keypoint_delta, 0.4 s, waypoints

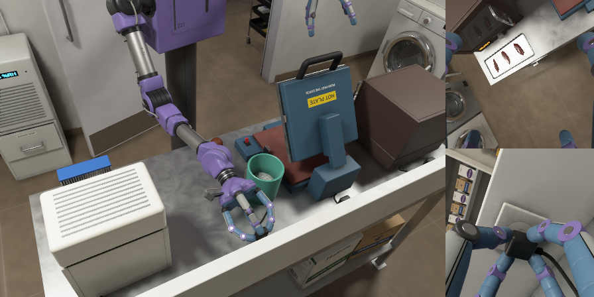R 161 878 510, 49 16 -86, 23 92 30, 37, tips 0 -27 178, 27 0 177, 0 30 178, -25 0 177. L 467 619 1318, 37 90 -23, -75 14 -65, 195, tips 0 110 179, 110 0 179, 0 -110 179, -110 0 179. Camera 1881, 4 72 69, 100 -6 0

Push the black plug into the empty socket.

R507500486503514504496486495t499536475i455496466m506451462r543502467 L500500500
